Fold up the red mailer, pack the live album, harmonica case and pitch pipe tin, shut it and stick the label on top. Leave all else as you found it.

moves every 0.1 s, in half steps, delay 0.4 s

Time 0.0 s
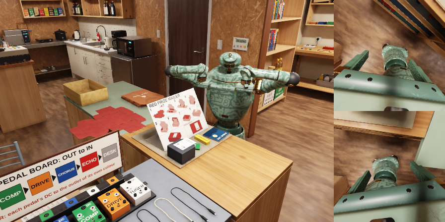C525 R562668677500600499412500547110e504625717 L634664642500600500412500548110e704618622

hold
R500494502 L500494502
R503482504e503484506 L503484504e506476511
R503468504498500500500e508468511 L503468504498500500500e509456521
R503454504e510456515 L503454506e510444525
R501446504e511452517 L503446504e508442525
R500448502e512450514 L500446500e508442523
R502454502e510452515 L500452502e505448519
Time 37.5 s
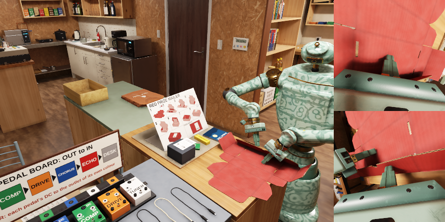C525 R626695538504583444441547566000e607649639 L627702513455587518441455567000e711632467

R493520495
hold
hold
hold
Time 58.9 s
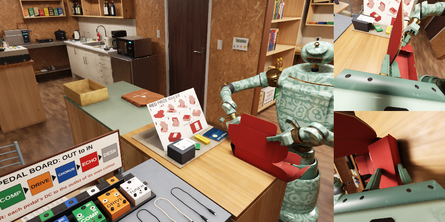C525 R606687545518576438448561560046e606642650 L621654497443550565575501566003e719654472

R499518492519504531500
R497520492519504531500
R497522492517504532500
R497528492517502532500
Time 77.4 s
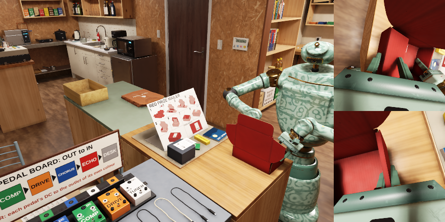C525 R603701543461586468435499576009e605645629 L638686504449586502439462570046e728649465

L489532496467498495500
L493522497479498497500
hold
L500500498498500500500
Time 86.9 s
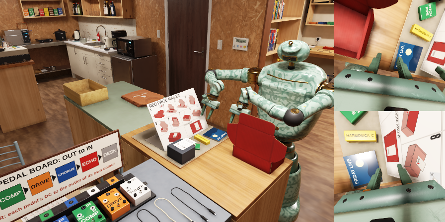C525 R560675605467594493427479566044e582623680 L599674566471595490427485567044e657634513

R502502500500500500460 L502500500500500500460
R502518498502500502460 L506510497500500500460
R503534495503500504460 L510520496500500500461
R507542493505500505489 L511524494
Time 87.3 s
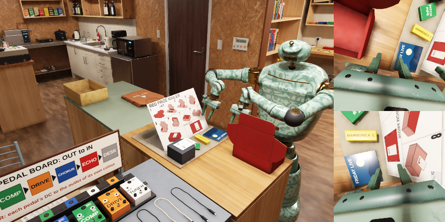C525 R560675605467594493428479566044e582623680 L599674566471595490427485567044e657634513

R507542495505502505500 L511524494
R505542495505502505500 L511524494
R505544495503500506500 L509524494
R505544495503500504500 L507526495
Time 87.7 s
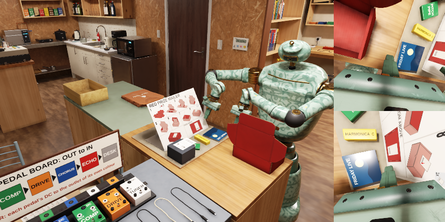C525 R560680604465594495428477565000e581626678 L600677566470595490427485567000e658636512

R505546495503500504500 L506526497
R503546495 L502528500
R505542495500500500500 L500530502
R515526490495500495500 L500526502
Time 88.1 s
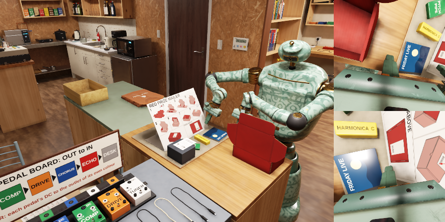C525 R561688603462592498429472565000e580629676 L602682564470595490427485567000e660639511

R522510482490500489500 L501522504
R525500478486500486500 L498520502
R525500478483500484500 L498520502
R525500480481500481500 L498522502
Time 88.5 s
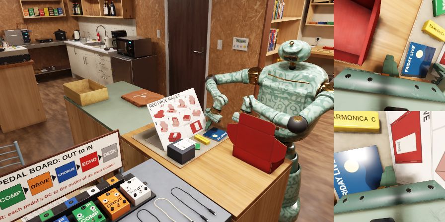C525 R562699601461592499430471565000e580634673 L602689564471595490427485567000e661644511

R523500480480500477500 L499522504
R521500480478500475500 L497522505e506522509
R520498483478500477500 L497520505
R518498485483500482500 L495514507
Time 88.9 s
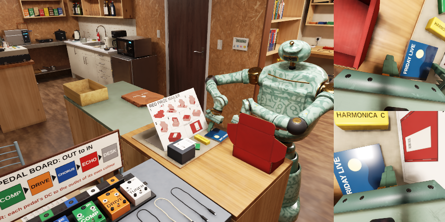C525 R567700597471595489427485567000e581635675 L602693565471595490427485567000e662647512

R514496488488500488500 L491508507
R513498490493500491500 L489504510
R509498493495500495500 L490500512
R507500495
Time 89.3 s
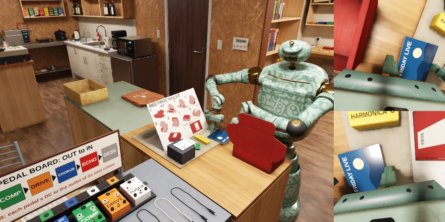C525 R571700594485596476427505568000e582635678 L601697565471595490427485567000e663650514

L497498505
hold
hold
R509478494 L498476502
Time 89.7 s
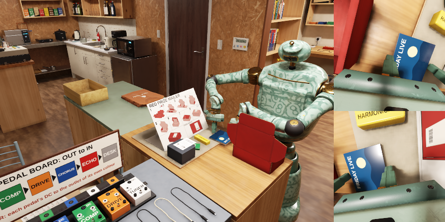C525 R573699592491595470427514567000e583635679 L599699567471595489427485567000e661650517

R511454492 L500452500
R512432488 L504430497
R517424481 L509422491
R524426472 L515424479502502502500
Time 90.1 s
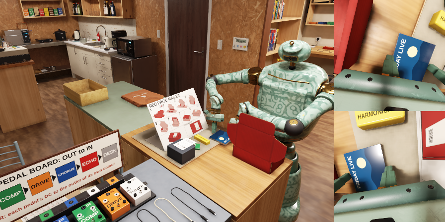C525 R573698592491595471427514567000e583634679 L599697567471595489427486567000e661650516

R534436460497502496500 L521436464502504502500
R548454444497506496500e477484443 L532454446502506502500
R559472428498508498500 L544472430502510502500
R568486418500506498500 L552484419502510502500e567508425
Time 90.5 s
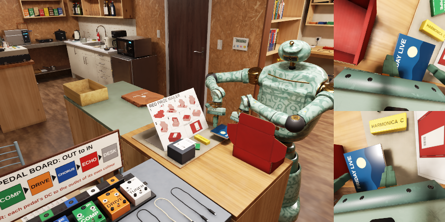C525 R575686589491595471428514568000e582631678 L601685565471595489427486567000e659643513

R569494414500506498500 L555492414502508502500e576514427
R569498412498506498500 L555496414502506502500e582512432
R569498412498504498500 L558498416502506500500e587510438
R569496410498504498500 L558498416e593510445
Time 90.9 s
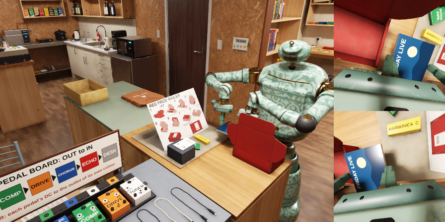C525 R585678576490595471431514571000e576627662 L610677550470595491431485571000e669638497

R569500412 L558500416502504500500
R566502415496502499500 L554502419500504502500
R562506421496502499500 L551506427500504502500
R554510431498502498500 L545512438500504500500
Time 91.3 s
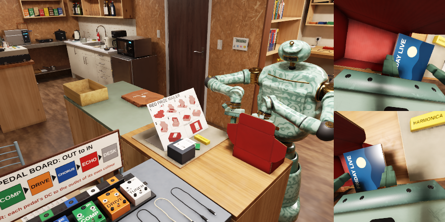C525 R596677560489595472434514574000e574627645 L620676534470595492434485573000e683639487

R544514443 L537514450
R527510465 L522510472
R514502486
hold
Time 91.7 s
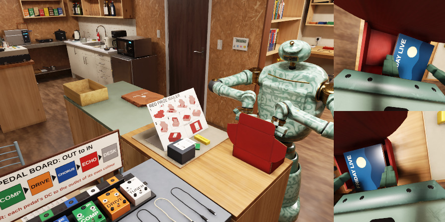C525 R609679542488595472436515575000e579627620 L632678515469595493436485575000e706641477

hold
hold
R498502490498496500500 L494504501502496502500
R490510485498492500500 L492510499502492502500
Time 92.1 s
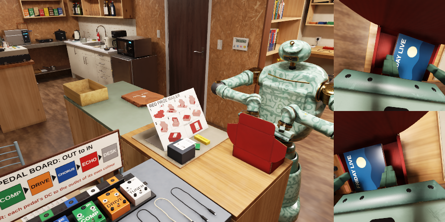C525 R612681538488595472436515576000e581628615 L635680511470595493436486576000e712641476

R492522487 L492522501
R499534492 L497534505e504530510
R505542495 L499542504
R505546495 L499546504
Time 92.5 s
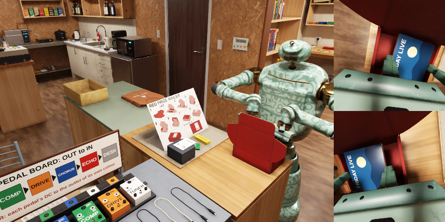C525 R611682537489595471434514574000e581629615 L634681510470595492434485574000e711642476

R503548495 L497548505
R503548495 L497548507
R504540497 L497540507
R506530497 L497530507
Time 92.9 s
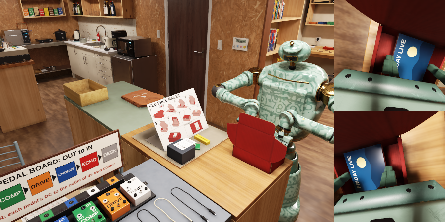C525 R610689536489595471434514573000e582634615 L634688509470595492433485573000e712646477

R505522495 L497524507
R505518495 L497518507
R506510497 L497510507
R506504497
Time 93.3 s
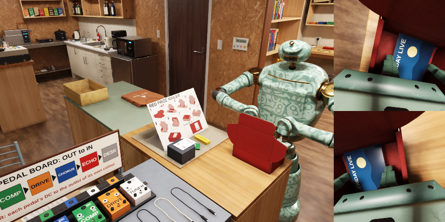C525 R610698536489595472434514573000e584640616 L634698509470595492433485573000e714652480

hold
hold
R502500500 L500498502
R498494502500500500500 L504494499500500500500
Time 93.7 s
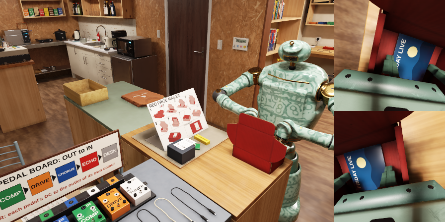C525 R610702536489595471434514573000e584642616 L633701509470595491433486573000e715654481

R499470504502500502500 L504468499498500498500
R500440502 L502438500
R501418504 L504416499
R501412504 L509410494
R498420511 L525414478496500501500
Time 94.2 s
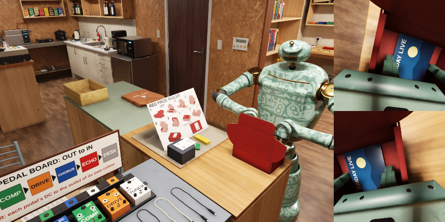C525 R609701536489595472434514573000e584642616 L634700509471595491433486573000e715654480

R491434518500498502500 L544424459494502503500
R475454532500496502500 L562442442491502507500
R459472549502492502500 L570464432491502507500
R438486569502484502500e475506587 L561482440491502506500
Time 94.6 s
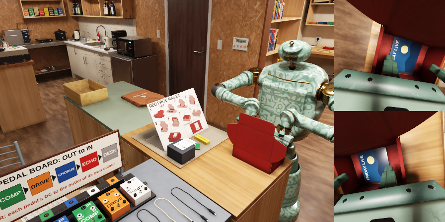C525 R609683537488595472433514573000e581630616 L636681507470595489433487573000e714642476

R422494583502476502500 L547494454492502503500
R413502591504470501500 L535502466494500503500
R413504589505466503500 L530504471496500503500
R422506573505460505500 L523504478496500503500
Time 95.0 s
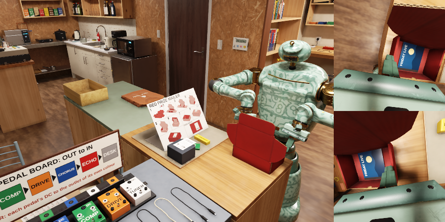C525 R603676545488595472430512570000e578626623 L648673496466593485435488575000e729636473

R431504551507454505500 L516502485
R442506527507446505500 L509500493
R451508512507440507500
R458508505507436507500
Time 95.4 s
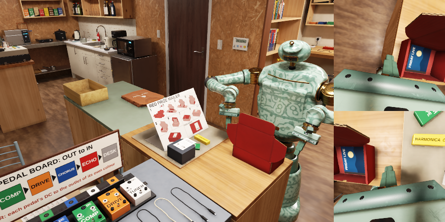C525 R585676563493596472416510553000e575628646 L655673488463591482436489576000e743632475

R460506502507436507500
R458508503507436507500
R456508503507436507500
R454506501507438507500
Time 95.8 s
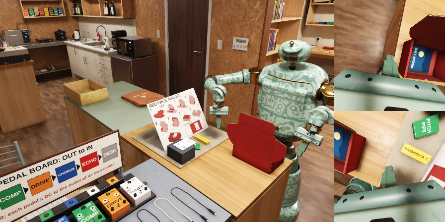C525 R573678569501597477401504511000e575630653 L657673487463591481436489576000e746631475

R446506502507440507500
R430506503505444507500
R419504503505452505500
R444504503503472504500
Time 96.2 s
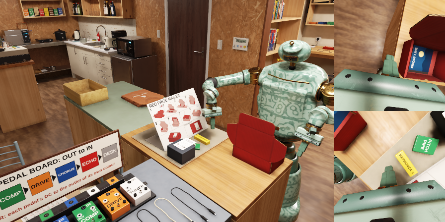C525 R565679569506598483404501471000e575631650 L657673487463591481436490576000e746631475

R478500501
hold
R500498502500500502500
hold
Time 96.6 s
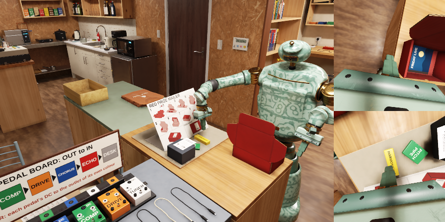C525 R550680570509599490422501438000e575632642 L657673487463591481436490576000e746631475

R502502500500500502540
R504512499500500502540
R504526501500500500540
R506534501500500500531
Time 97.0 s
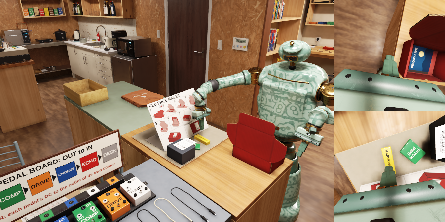C525 R549681570508599491423500436000e575632640 L657673487463591481436489576000e746631475

R506536499
R504542499500498500500
R502546500
R502552502
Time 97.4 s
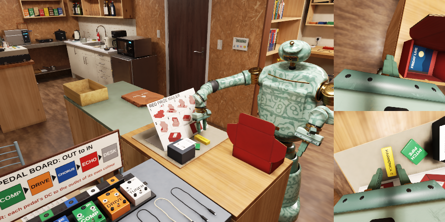C525 R550685570508599491423500436061e576635641 L657673487463591481436489576000e746631475

R502550502
R500532500
hold
hold
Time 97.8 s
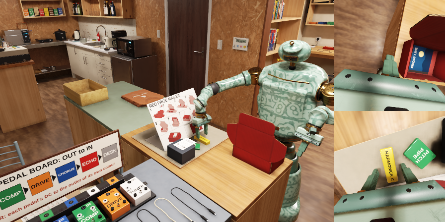C525 R550694570508599491423500436061e577638640 L657673487463591481436489576000e746631475

hold
hold
hold
hold
hold
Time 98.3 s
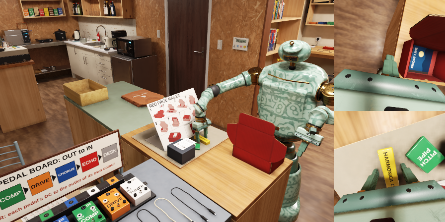C525 R550699570508599491424500436061e578642640 L657673487463591481436489576000e746631475

R500498500498500500494
hold
R500498502500500500494
hold
R500498502500500500494
hold
R502500500500500500494
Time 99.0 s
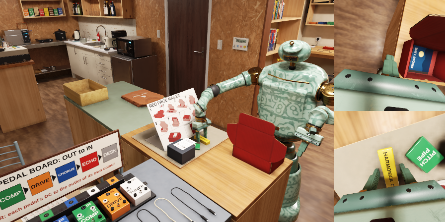C525 R550699570508599490423499436050e578642640 L657673487463591481436489576000e746631475

hold
R500500500500500500494
hold
R500498500500500500494
